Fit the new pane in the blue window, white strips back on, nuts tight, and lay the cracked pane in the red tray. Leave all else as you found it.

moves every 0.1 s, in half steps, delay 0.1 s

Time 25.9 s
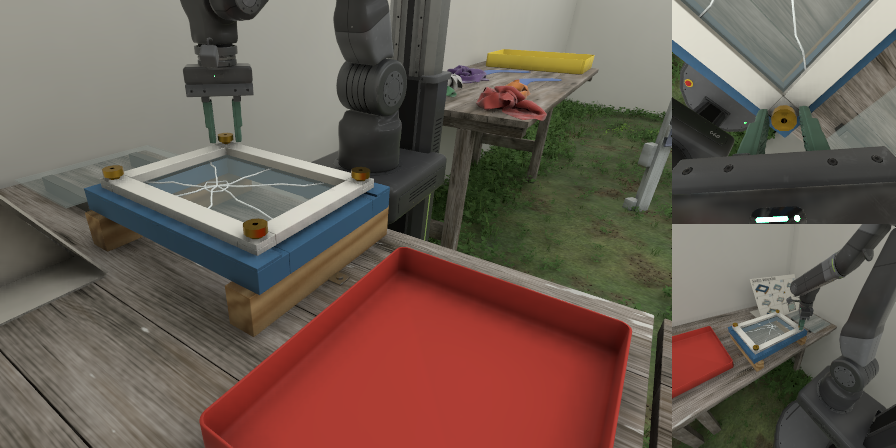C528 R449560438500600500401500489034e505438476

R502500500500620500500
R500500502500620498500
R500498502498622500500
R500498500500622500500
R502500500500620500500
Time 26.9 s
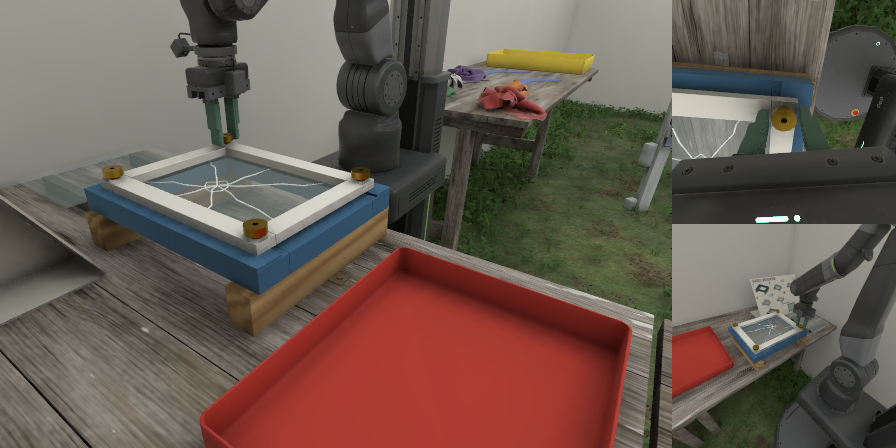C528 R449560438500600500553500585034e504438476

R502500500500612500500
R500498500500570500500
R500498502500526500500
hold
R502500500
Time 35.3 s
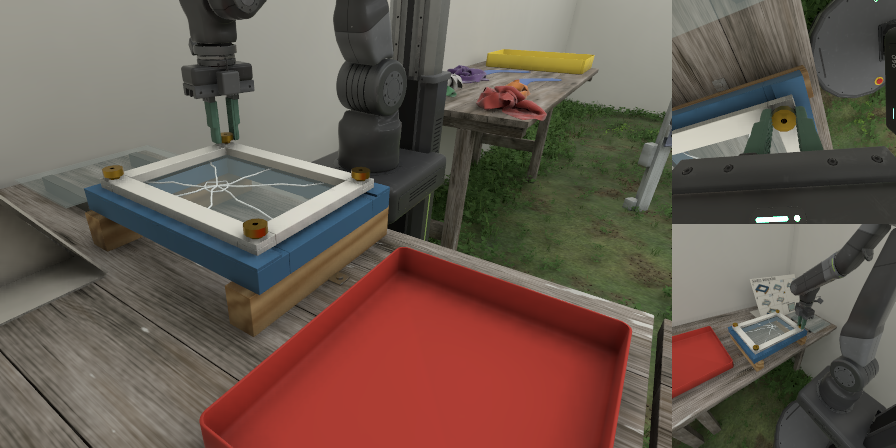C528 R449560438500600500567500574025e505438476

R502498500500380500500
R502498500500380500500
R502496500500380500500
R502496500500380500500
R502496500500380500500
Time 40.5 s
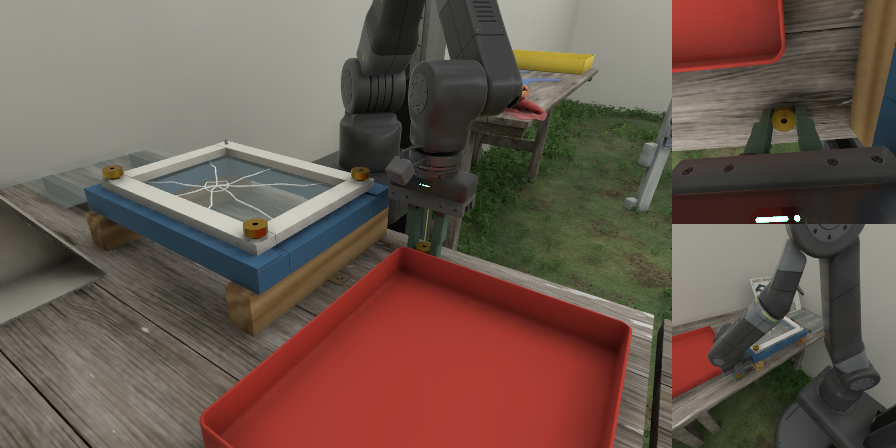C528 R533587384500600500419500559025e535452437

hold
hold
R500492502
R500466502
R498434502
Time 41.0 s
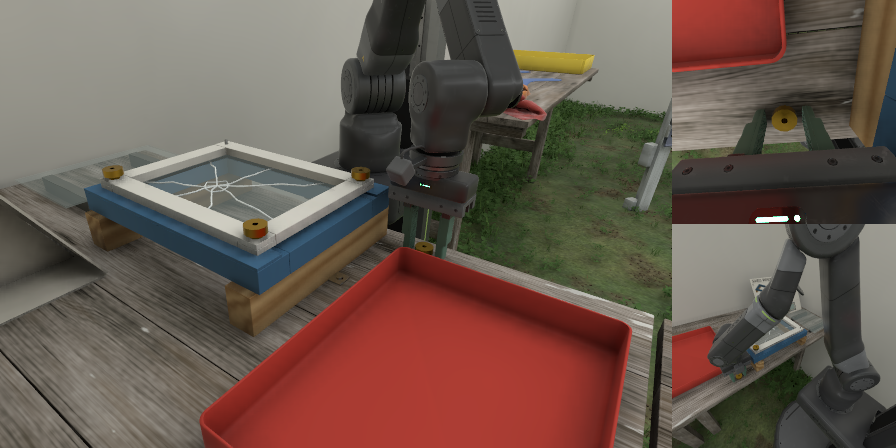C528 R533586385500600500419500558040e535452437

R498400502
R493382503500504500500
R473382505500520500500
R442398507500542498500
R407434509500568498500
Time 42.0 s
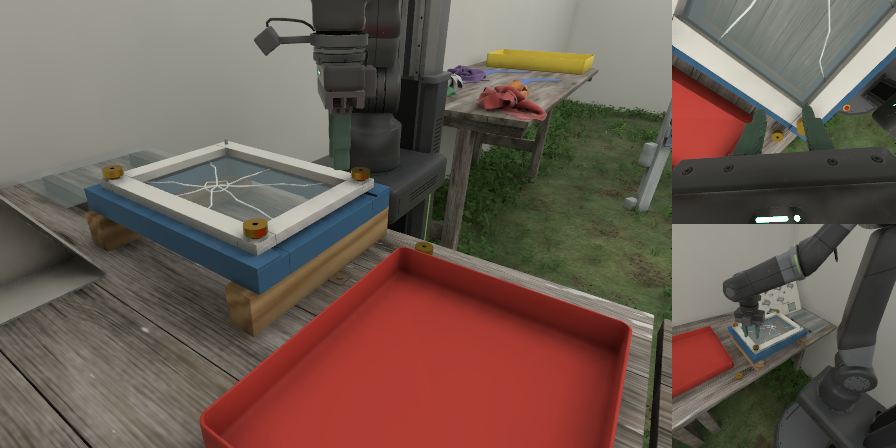C528 R497552388501600500497500600040e518440461

R367502514502596502500
R367502514500596502500
R369502514500596502500
R370500512500596502500
R368502512500596502500
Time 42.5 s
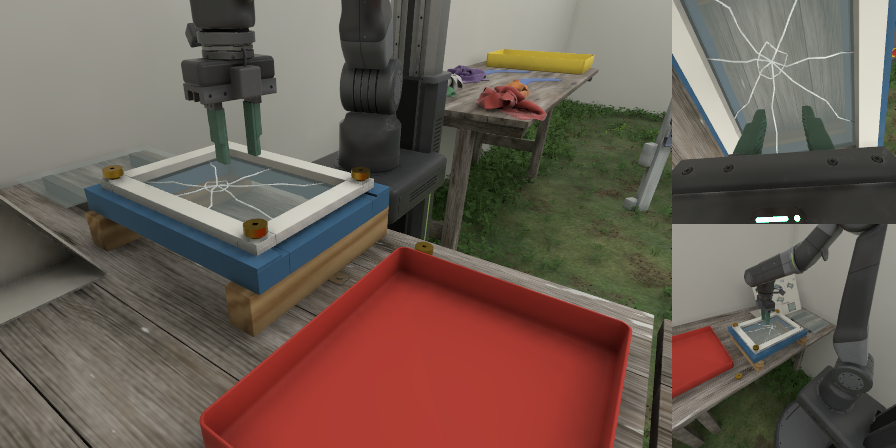C528 R462552391501600500576500565040e506442457

R367502514500596500500
R369502514502596500500
R373504513502594502500
R386516511500586502500
R404528511500570502500
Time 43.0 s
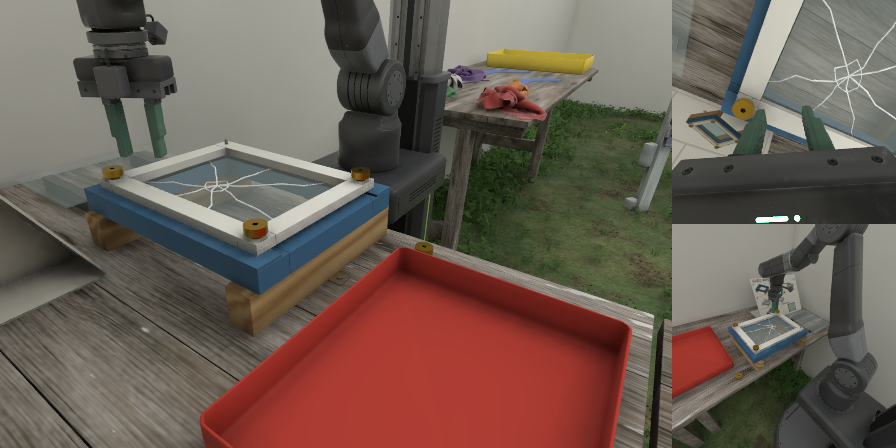C528 R428553394501600500599499483040e489449450

R444540508500540502500
R481542503500516502500
R500524500
R502508500
hold
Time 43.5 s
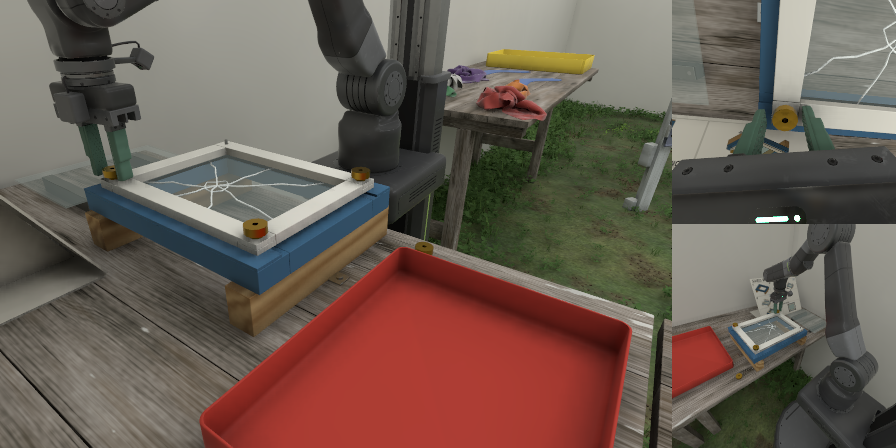C528 R418561395500600500591500458040e480455445

hold
R502498500500500500460
hold
hold
R502500502
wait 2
R500498502500488500500
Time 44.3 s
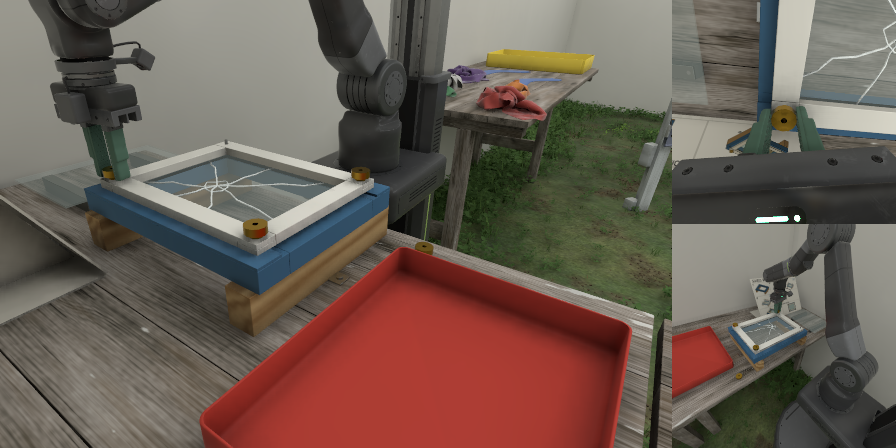C528 R418561395500600500591500458026e480455445

R500498502500446500500
R500498502500404500500
R500498502500384500500
R500498502500380500500
R500498502500378502500
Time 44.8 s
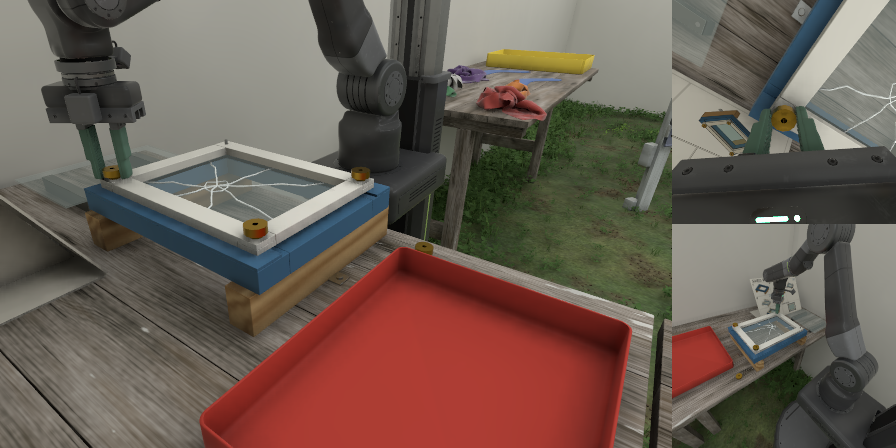C528 R418561395500600500599500516026e480455445

R500498502500378502500
R500498502500380500500
R500498502500380500500
R500498502500380502500
R500498502500380502500
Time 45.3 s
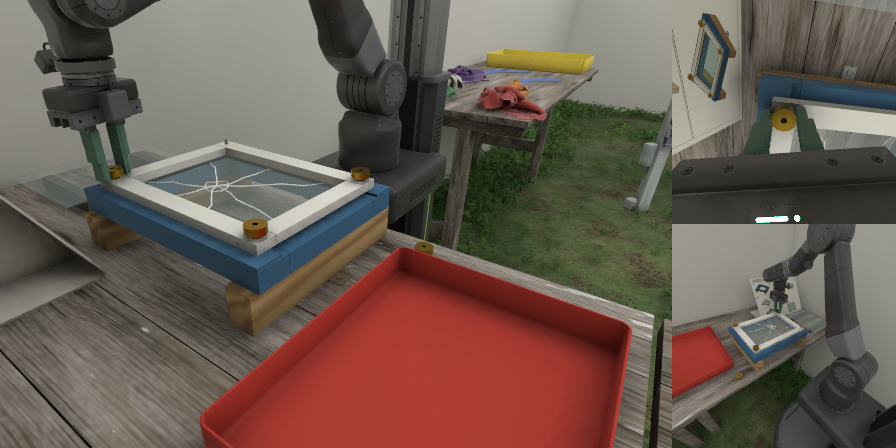C528 R418561395500600500529500596026e480455445

R500498502500380500500
R500498502500382500500
R500498502500382500500
R500498502500380500500
R500498502500380500500
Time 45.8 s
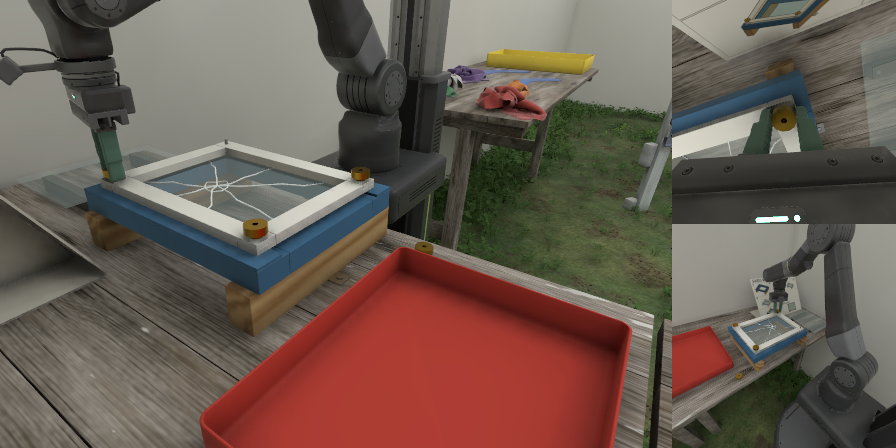C528 R418561395500600500428500569026e480455445

R500498502498382500500
R500498502498382500500
R500498502500380500500
R502498502500380500500
R502498502500380500500
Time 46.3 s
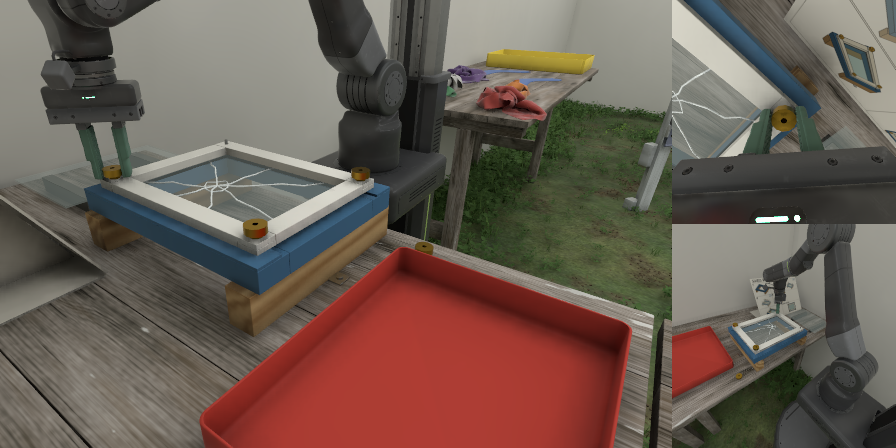C528 R418561395500600500406500466026e480455445

R502498502500380500500
R502498502500382500500
R502498502500382500500
R502498502500380500500
R502498502500380500500
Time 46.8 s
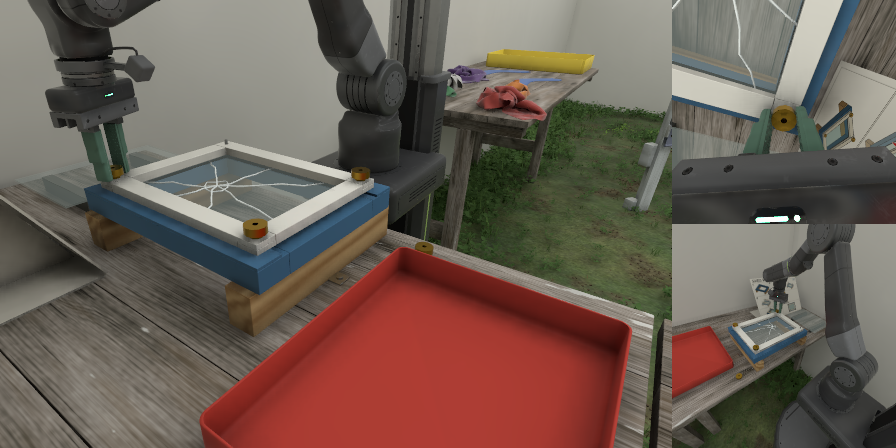C528 R418561395500600500488500401026e480455445

R502498502500392500500
R502498502500436500500
R502498502500478500500
hold
hold
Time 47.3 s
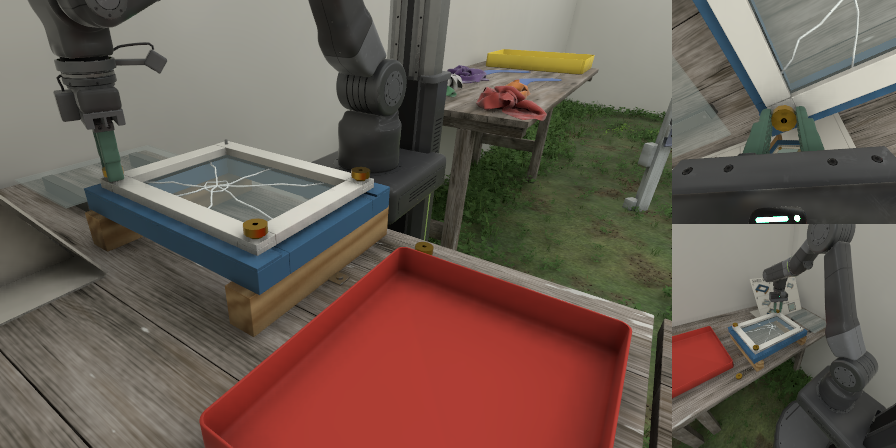C528 R418561395500600500558500418026e480455445

R502498502500500500510
R502498502500500500508
hold
hold
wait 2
R502500500500512500500
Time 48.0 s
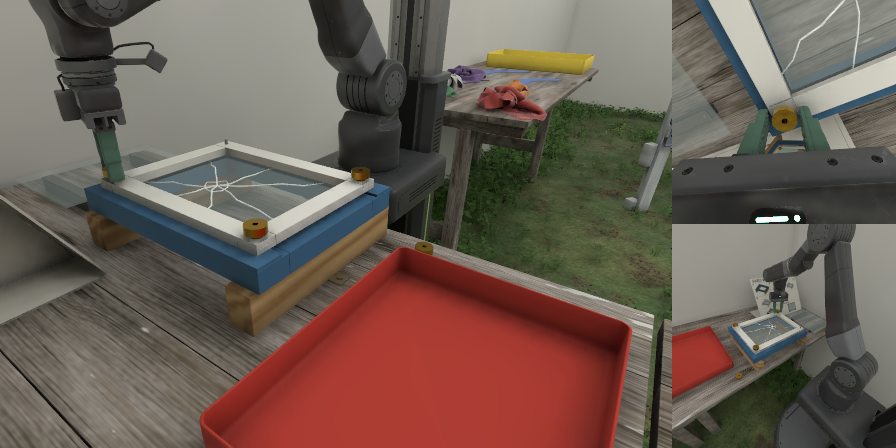C528 R418561395500600500558500419034e480455445

R502500500498554500500
R502498500498596500500
R500498502500616500500
R500498502500620500500
R502500500500620500500
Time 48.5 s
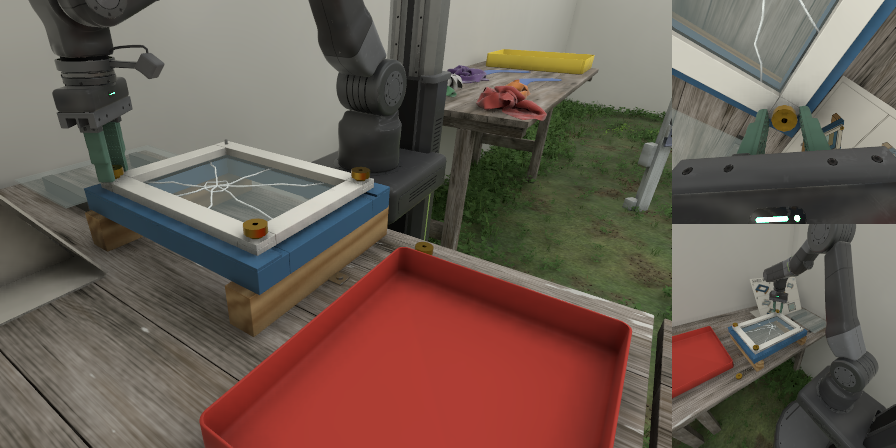C528 R418561395500600500491500400034e480455445

R502498500500620500500
R502498500500620500500
R502498502500620500500
R502498502500620500500
R502500502500622500500
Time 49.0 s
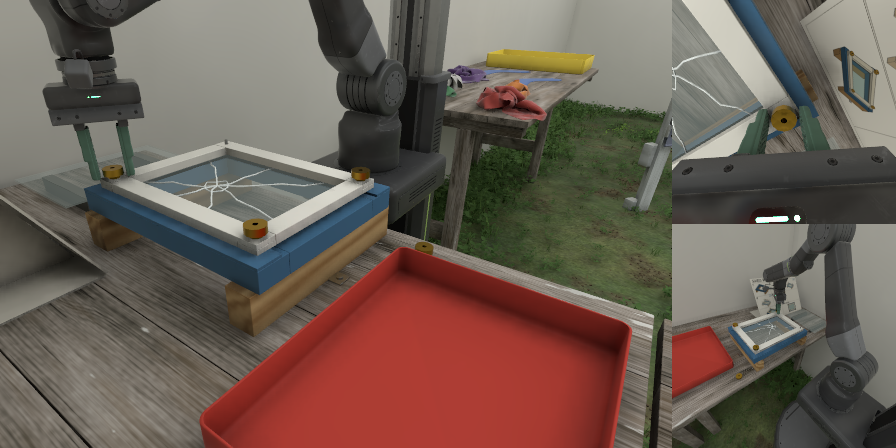C528 R418561395500600500407500464034e480455445

R502500500500622500500
R502498500500620500500
R502498500500620500500
R502498502498620500500
R502498502498620500500
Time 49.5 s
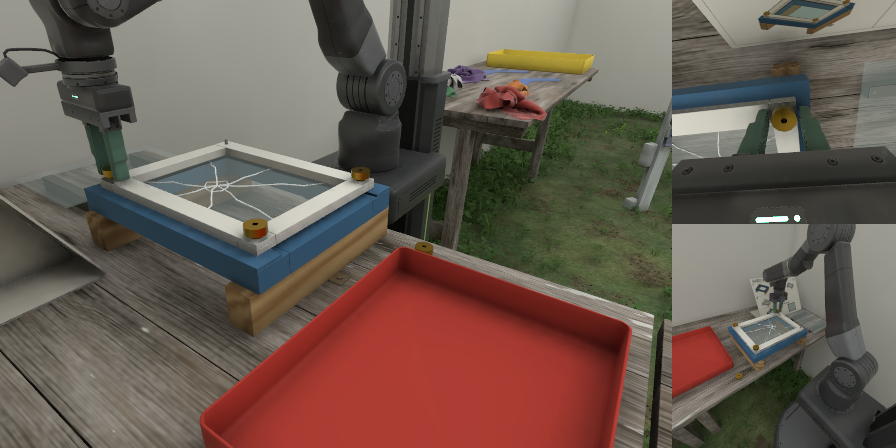C528 R418561395500600500428500569034e480455445

R502498502500620500500
R502500500500620498500
R500500500500620500500
R500498502500620500500
R502498500500620500500
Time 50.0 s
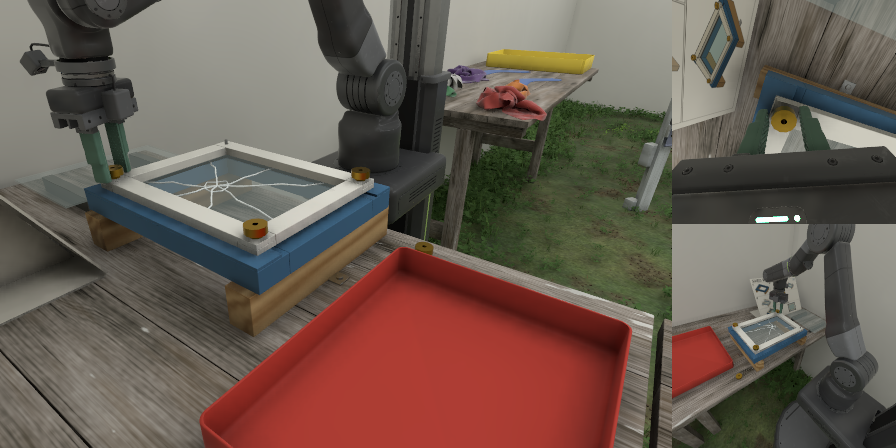C528 R418561395500600500530500595034e480455445

R502498500500620500500
R502498500500610502500
R502498502498566502500
R502498502498522500500
hold
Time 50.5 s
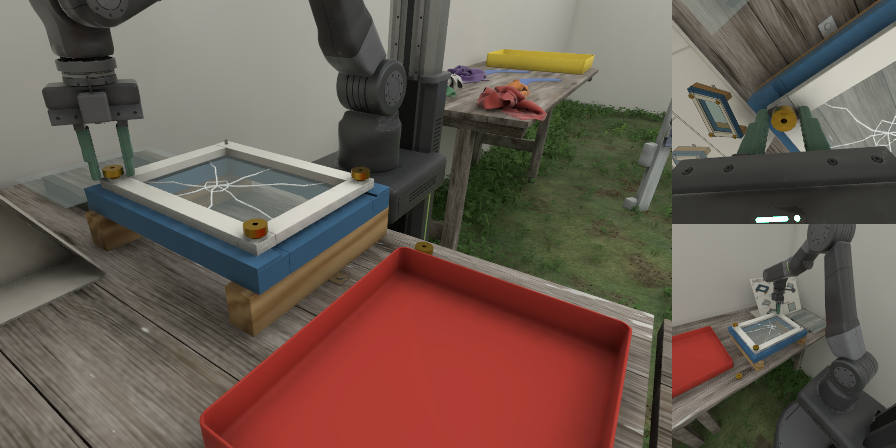C528 R418561395500600500592500540034e480455445

hold
R502498500500500500466
hold
hold
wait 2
R502500502
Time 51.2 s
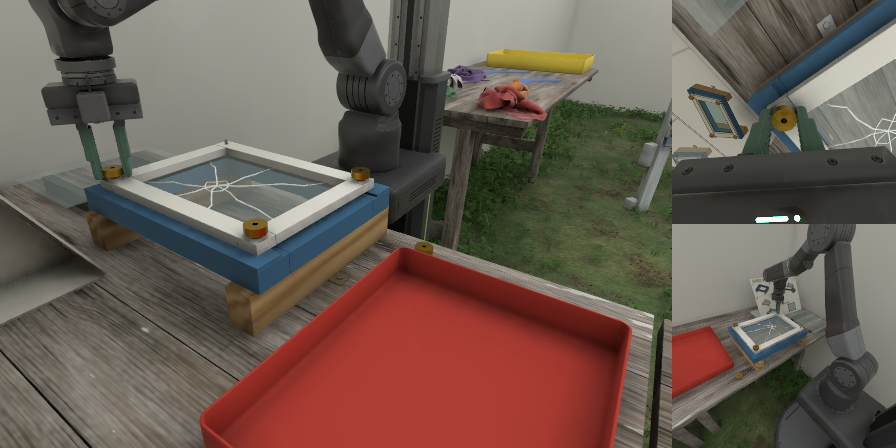C528 R418561395500600500592500540027e480455445

R502500502500488500500
R502500502500446500500
R502500502500402502500
R502500502500382502500
R502500502500380500500
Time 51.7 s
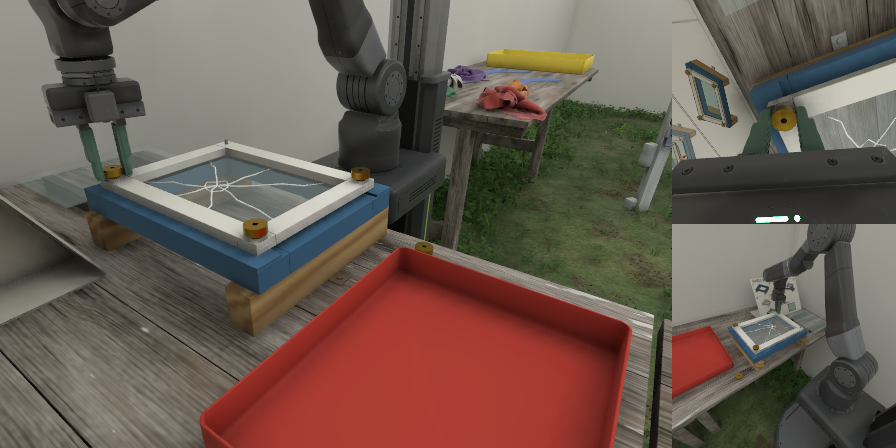C528 R418561395500600500570500571027e480455445

R502500502500380500500
R502500502500380500500
R502500502500380500500
R502500502500380502500
R502500502500380500500
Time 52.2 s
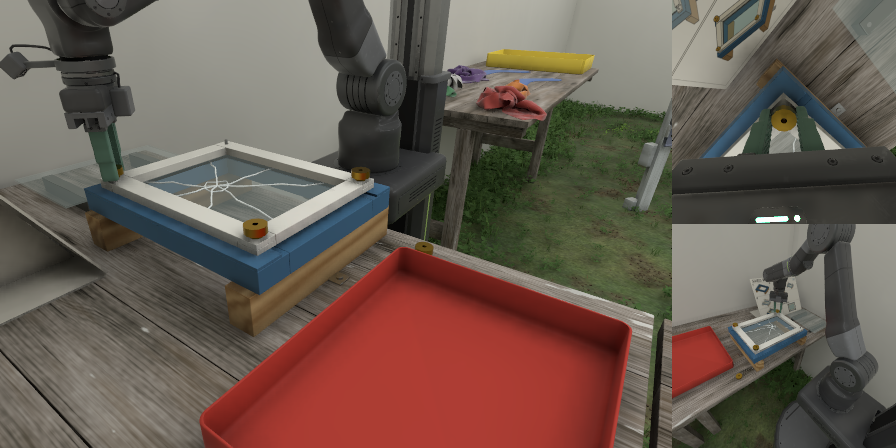C528 R418561395500600500467500594027e480455445

R502500502500380500500
R502500502500380500500
R502500502500380500500
R502500502500378500500
R502500502500378500500
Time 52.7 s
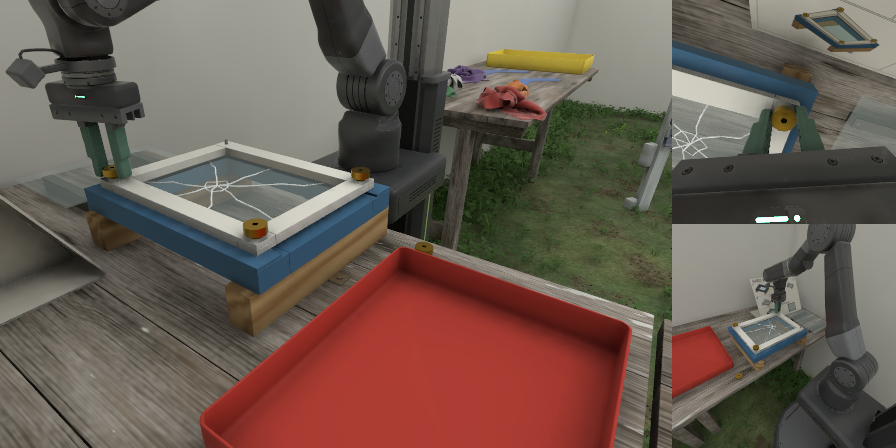C528 R418561395500600500401500512027e480455445

R502500502500380500500
R502500502500380500500
R502500502500380500500
R502500502500380500500
R502500502500380500500
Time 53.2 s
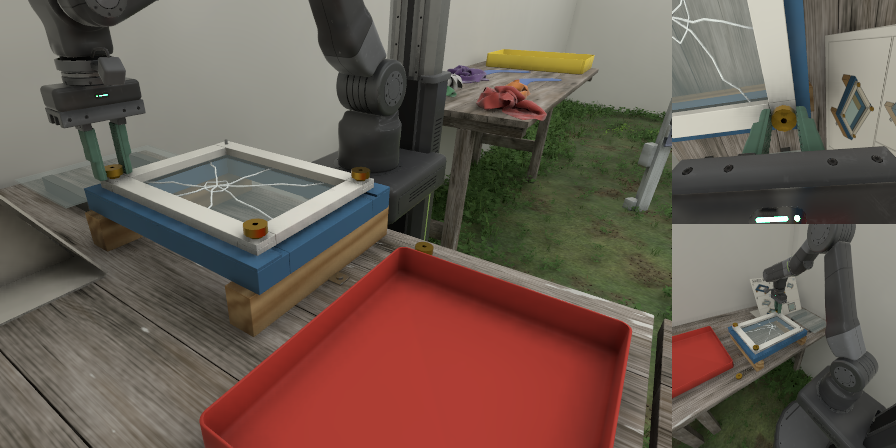C528 R418561395500600500446500416027e480455445

R502500502500380500500
R502500502500380500500
R502500502500390500500
R502500502500434500500
R502500502500478500500
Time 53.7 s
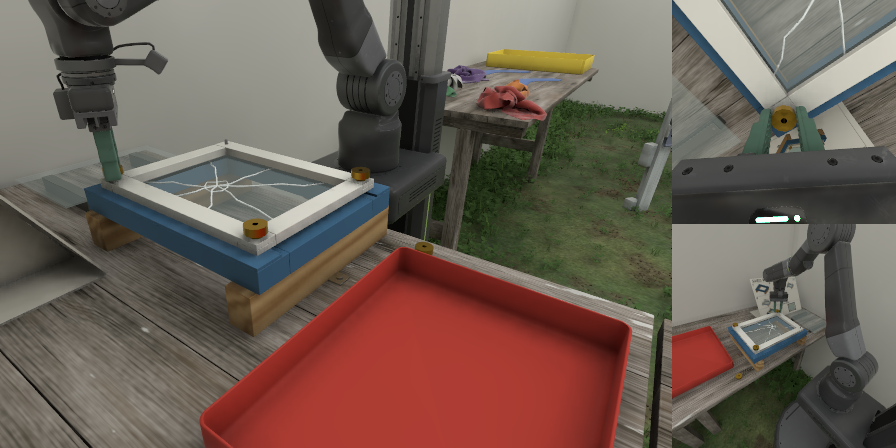C528 R418561395500600500550500413027e480455445

R502500502500496500500
hold
hold
R502500502500500500510
R502500502500500500507
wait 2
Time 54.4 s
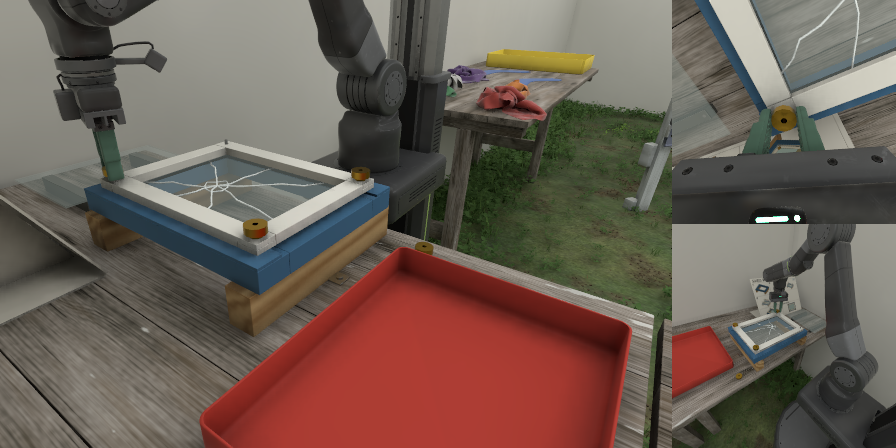C528 R418561395500600500559500419027e480455445

hold
hold
R500498500500512500500
R500498500500556500500
R502498500500598500500
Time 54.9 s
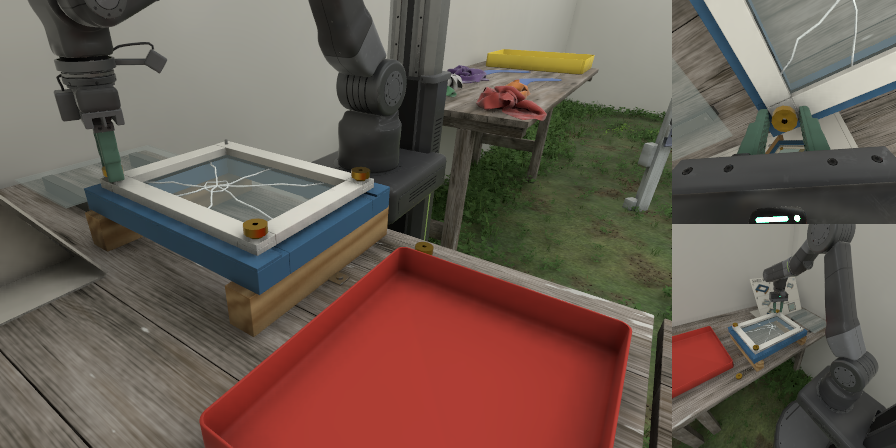C528 R418561395500600500551500414034e480455445

R502498500500616500500
R502498502500620502500
R502498502500620502500
R502498500500620500500
R502498500500620500500
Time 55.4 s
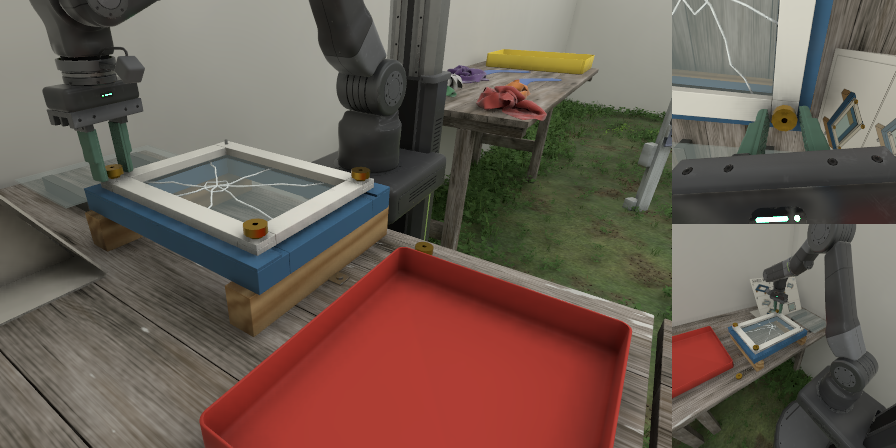C528 R418561395500600500449500414034e480454445

R502500502500620500500
R502498502500620500500
R502498502500620500500
R502498500500620500500
R502500500500620500500
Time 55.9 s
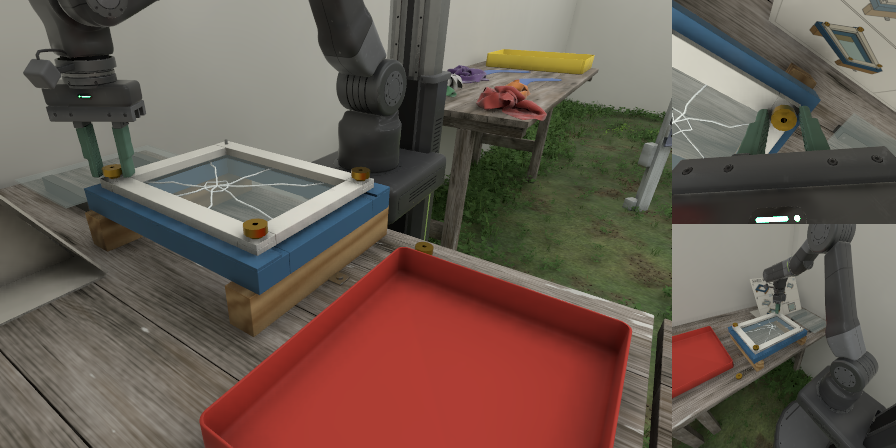C528 R418561395500600500400500508034e480455445

R500500500500620500500
R500498502498620500500
R502498502498622500500
R502498502500622500500
R502498500500620500500
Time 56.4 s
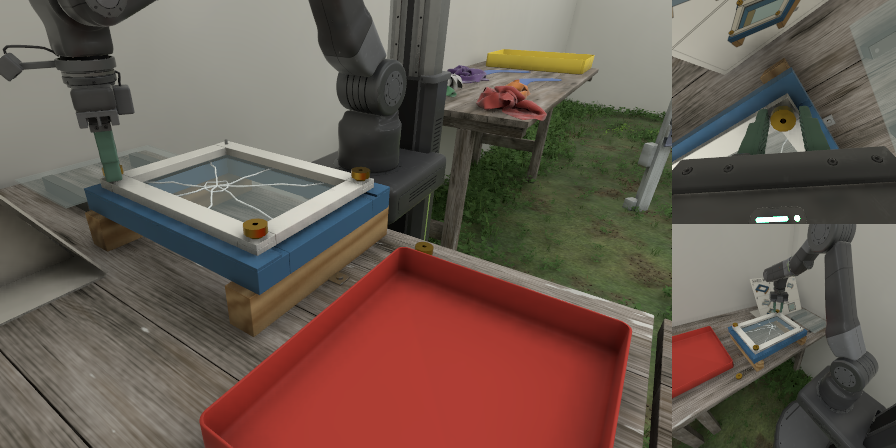C528 R418561395500600500465500594034e480454445

R502498500500620500500
R502498500500620500500
R502500500500620500500
R502500502500620500500
R502498502500608500500
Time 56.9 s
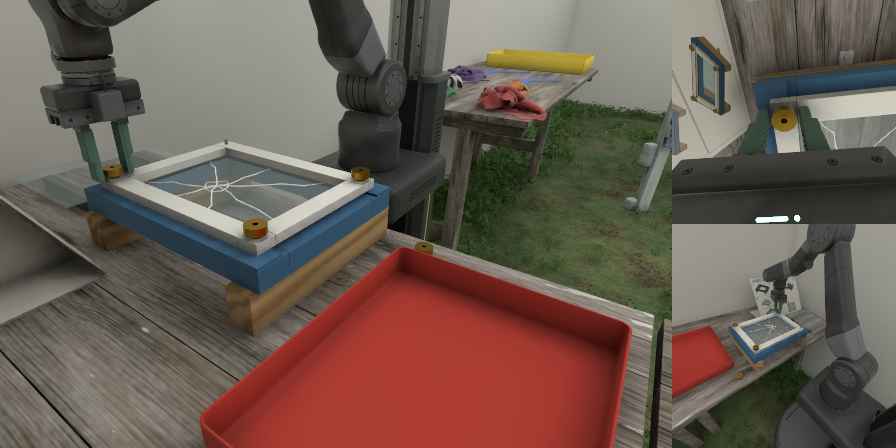C528 R418561395500600500569500573034e480455445

R502498502500566500500
hold
hold
R500498500500500500466
hold
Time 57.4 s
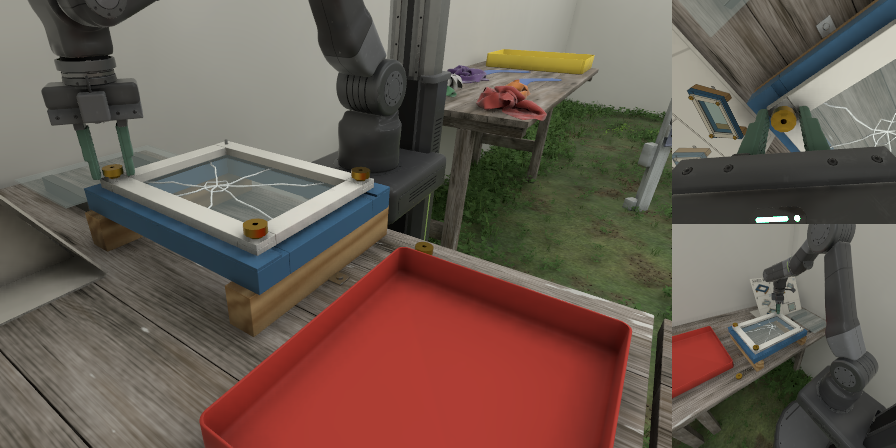C528 R418561395500600500592500540034e480455445

hold
hold
hold
R502498500498468502500
R502498500498420502500
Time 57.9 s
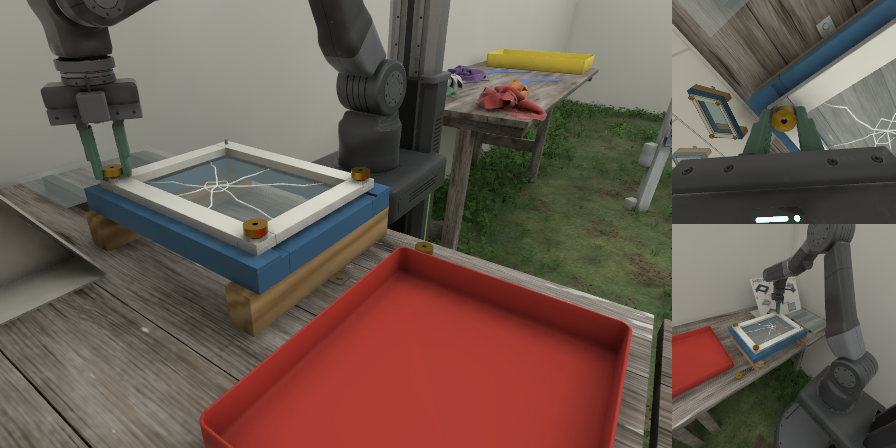C528 R418561395501600500591499542026e480455445

R502498502500390502500
R502498502500382500500
R502498502500380500500
R502498502500380500500
R502498502500380500500
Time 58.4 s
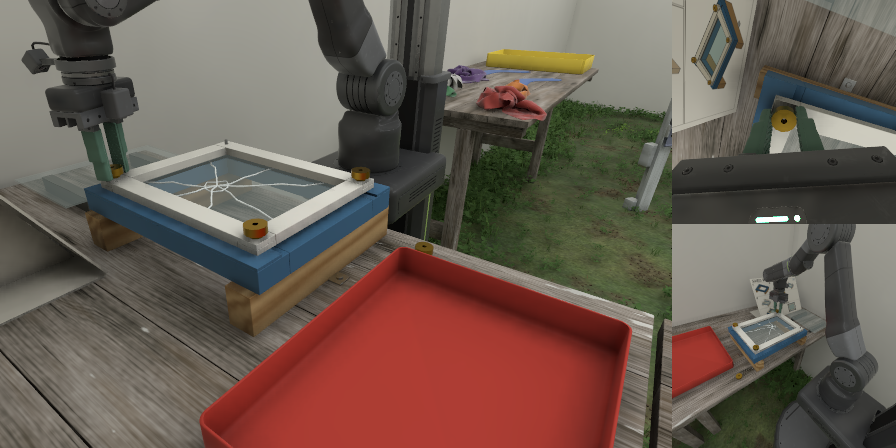C528 R418561395500600500511500599026e480455445

R502498502500380500500
R502498502500380500500
R502498502500378500500
R502498502500378500500
R502498502500380500500
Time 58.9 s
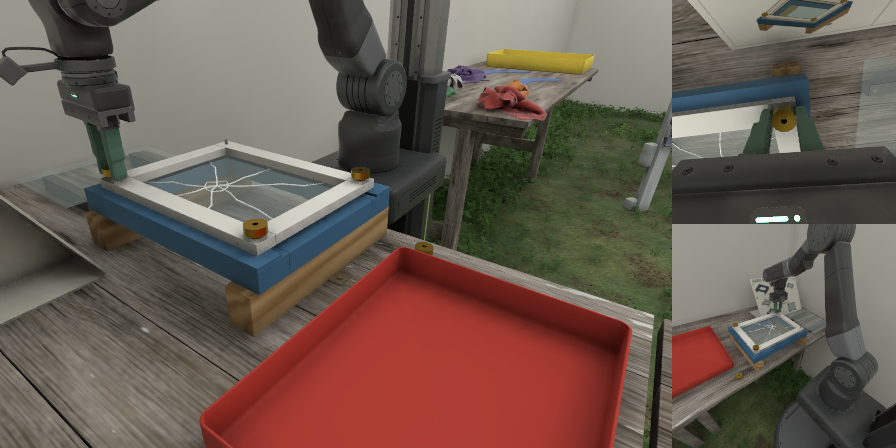C528 R418561395500600500415500553026e480455445

R502498502500380500500
R502498502500380500500
R502498502500380500500
R502498502500380500500
R502498502500380500500
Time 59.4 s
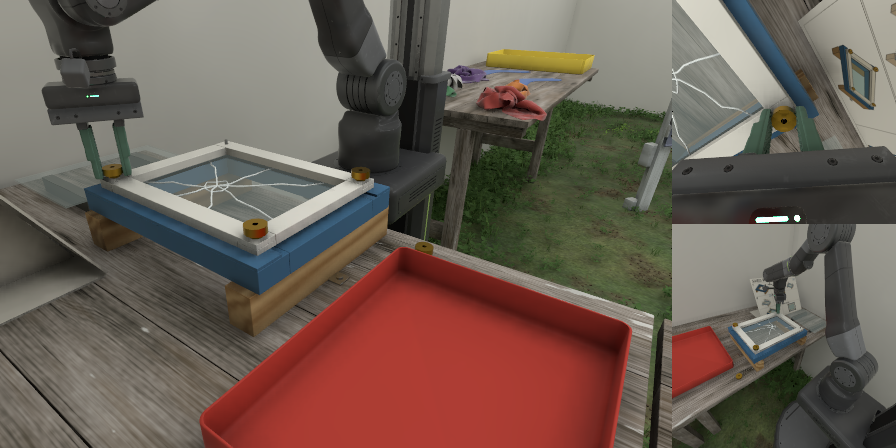C528 R418561395500600500415500447026e480454445

R502498502500380500500
R502498502500380500500
R502498502500378500500
R500498502500378500500
R500498502500380500500
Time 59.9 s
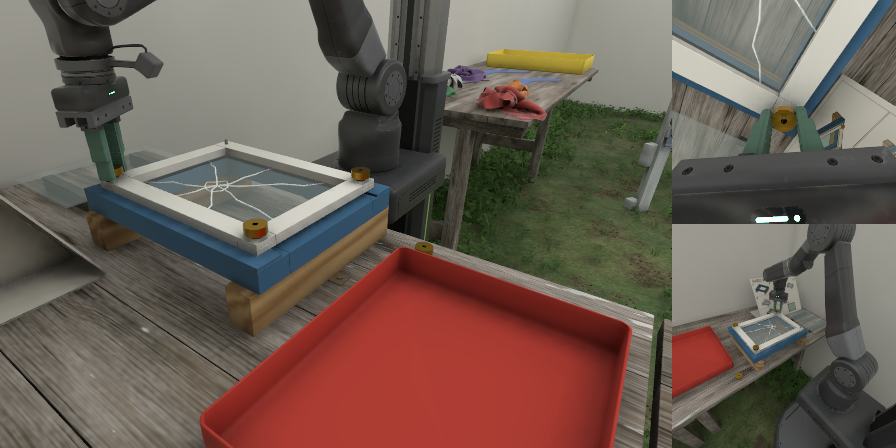C528 R418560395500600500511500401026e480455445

R500498502500412500500
R502498502500458502500
hold
R502498502500500500500
hold
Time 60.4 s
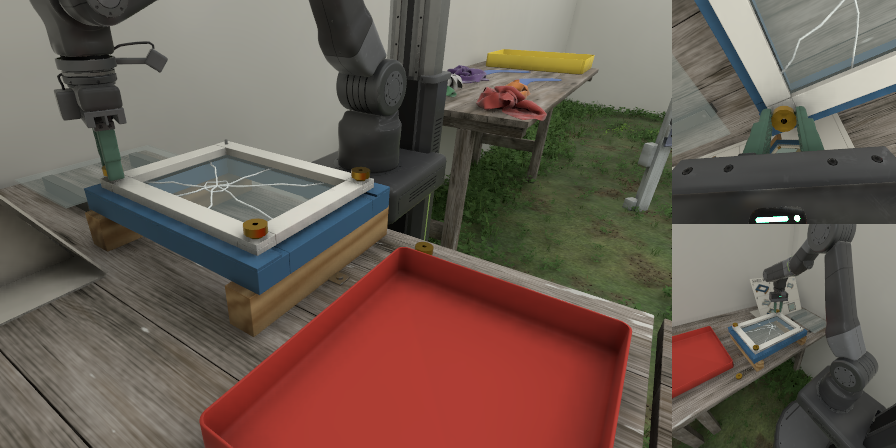C528 R418560395500600500558500419026e480454445

R502498502500500500510
R502498502500500500508
hold
hold
hold
R500500500500532500500
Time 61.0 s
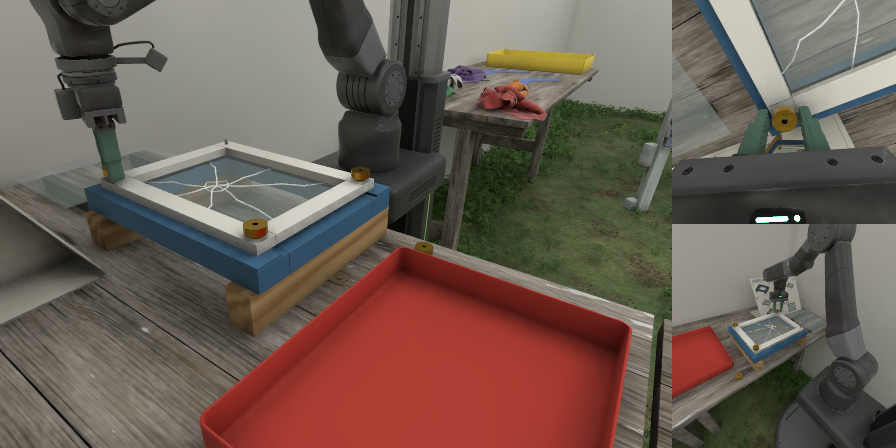C528 R418560395500600500558500419034e480454445

R500500500500580500500
R502498500500610500500
R502498500500618500500
R502498502500620500500
R502498502500620500500
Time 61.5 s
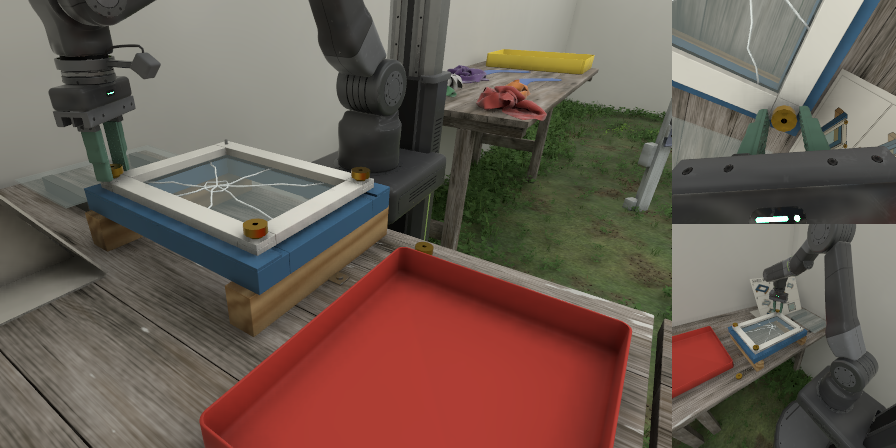C528 R418560395500600500480500402034e480455445

R502498500500620500500
R502498500500620500500
R502500500500620500500
R502498502500620500500
R502498502500620500500
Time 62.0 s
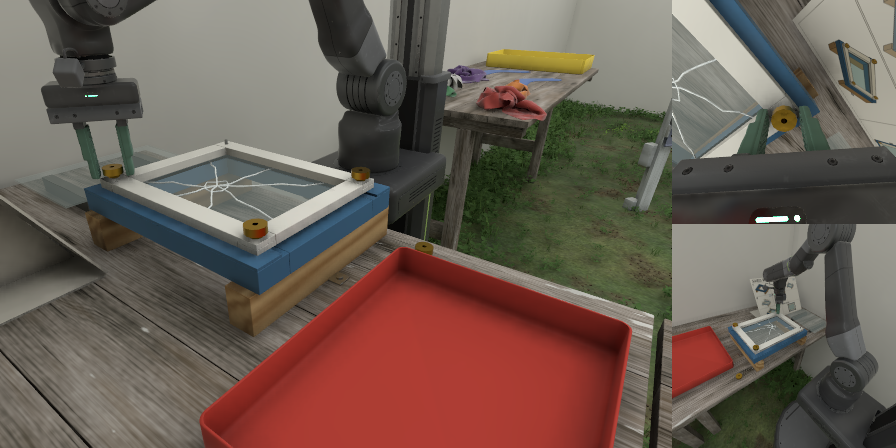C528 R418560395500600500403500475034e480454445

R502498502500622500500
R502500500500622500500
R500500500500620500500
R500498500500620500500
R502498502500620500500
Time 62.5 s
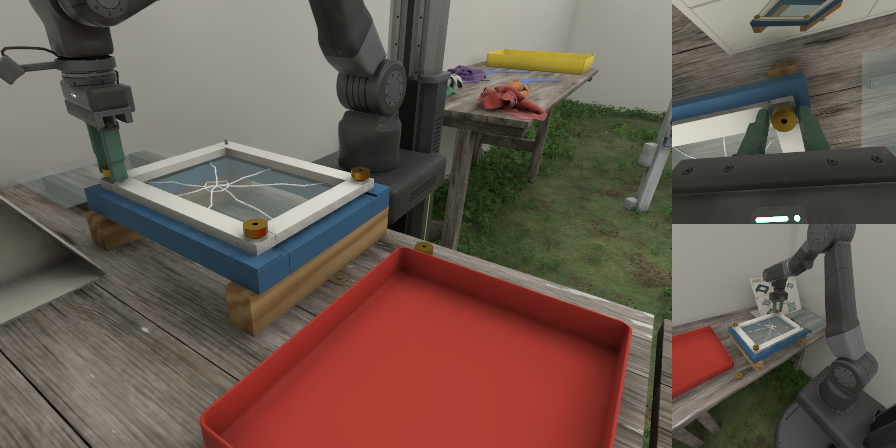C528 R418561395500600500436500577034e480455445

R502498502498620500500
R502498502498620500500
R502498502500620500500
R502500500500620500500
R502500500500620500500
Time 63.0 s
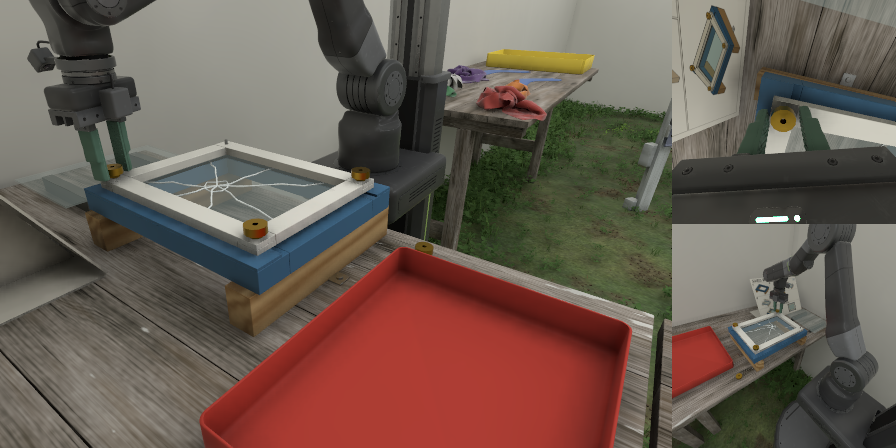C528 R418560395500600500541500591034e480454445

R502498500500620500500
R502498500500590500500
R502498502500542500500
hold
hold
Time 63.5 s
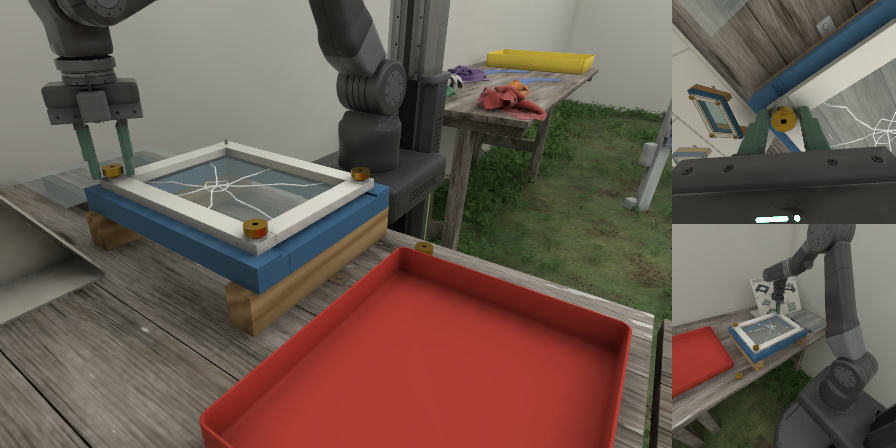C528 R418560395500600500592500539034e480455445

R500498500500498500466
hold
hold
hold
hold
hold
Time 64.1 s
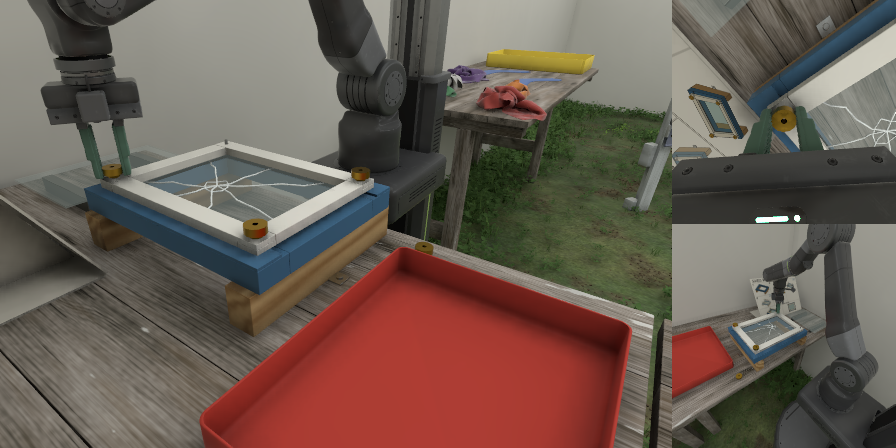C528 R418560395500600501592499540025e480455445

hold
R502498500498470502500
R502498500498422502500
R502498502500390500500
R502498502500380500500
R502498502500380500500
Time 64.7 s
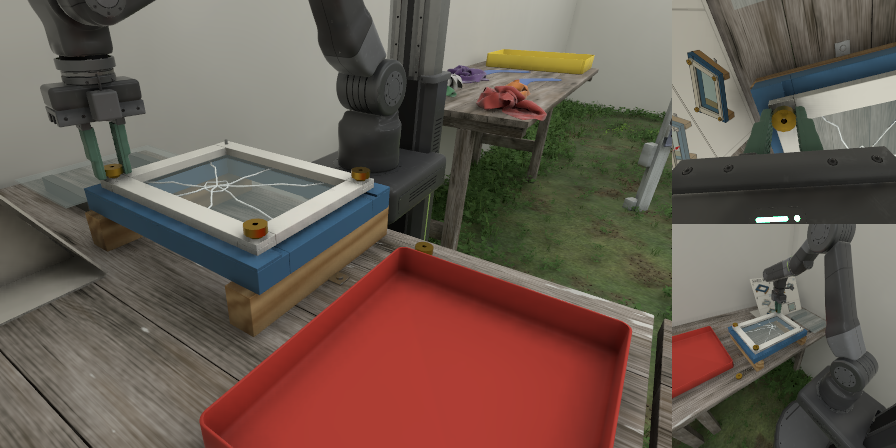C528 R418560395500600500562500578025e480455445

R502498502500380500500
R502498502500380500500
R502498502500380500500
R502498502500378500500
R502498502500378500500
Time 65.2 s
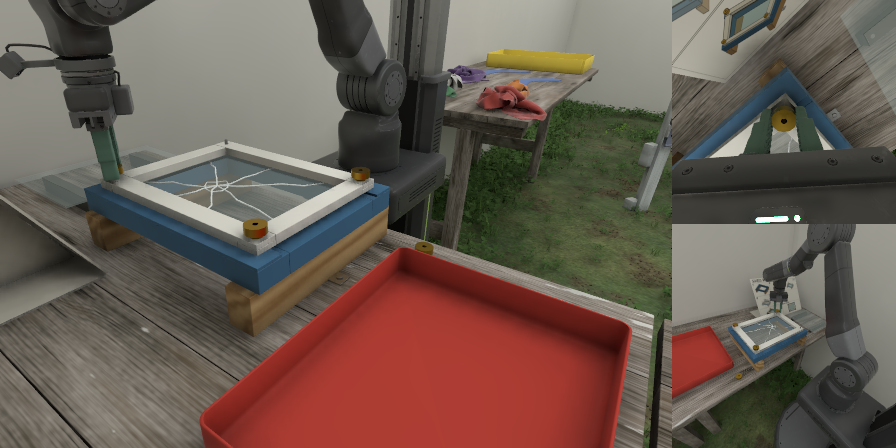C528 R418560395500600500457500590025e480455445

R502498502500380500500
R502498502500380500500
R502498502500380500500
R502498502500380500500
R502498502500380500500
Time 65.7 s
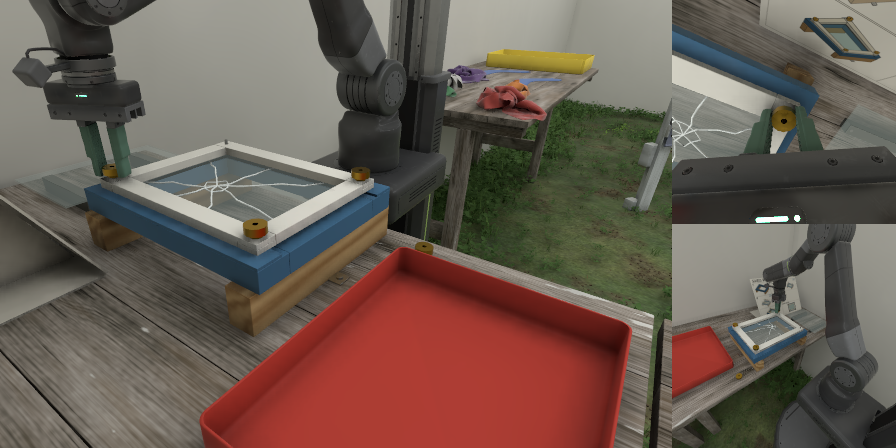C528 R418560395500600500400500500025e480454445

R502498502500380500500
R502498502500380500500
R502498502500380500500
R502498502500380500500
R502498502500378500500
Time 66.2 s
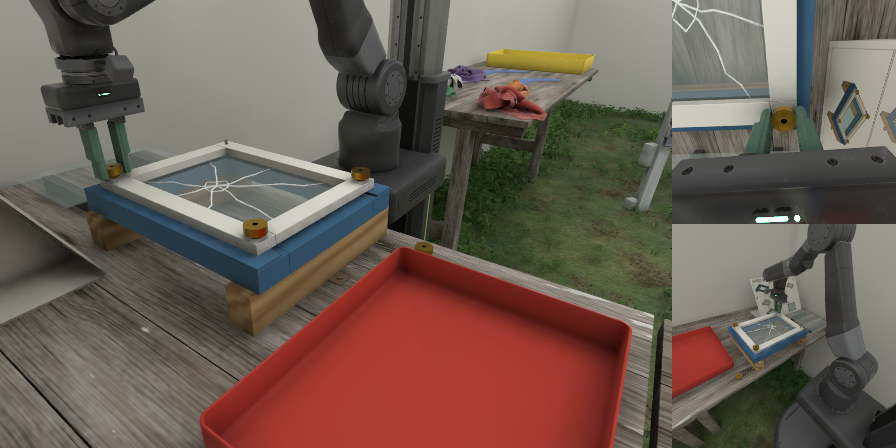C528 R418560395500600500456500410025e480454445

R500498502500378500500
R500498502500380500500
R500498502500412500500
R500498502500460500500
R502498502500490500500
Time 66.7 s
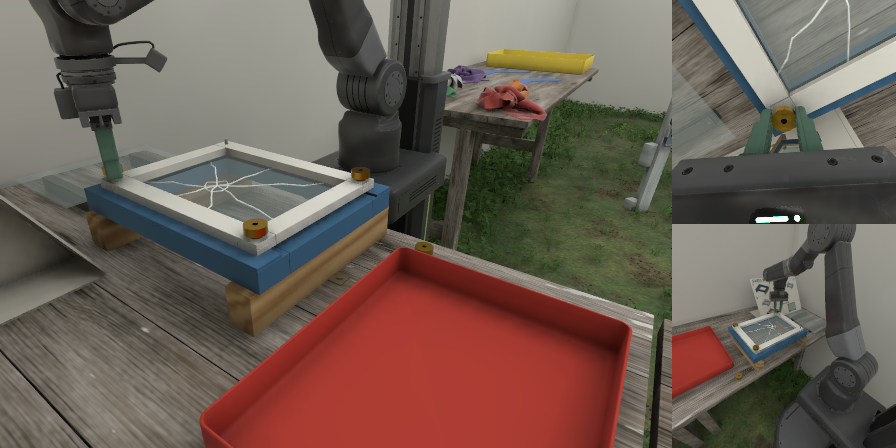C528 R418560395500600500554500416025e480454445

hold
R502498502500500500510
R502498502500500500509
hold
hold
hold
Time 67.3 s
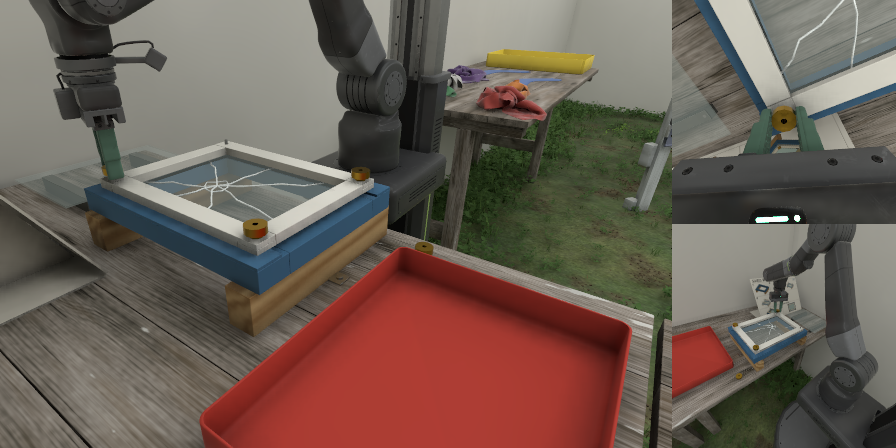C528 R418560395500600500558500419034e480454445

R500500500500532500500
R500500500500580500500
R502498500500610500500
R502498500500618500500
R502498500500620500500
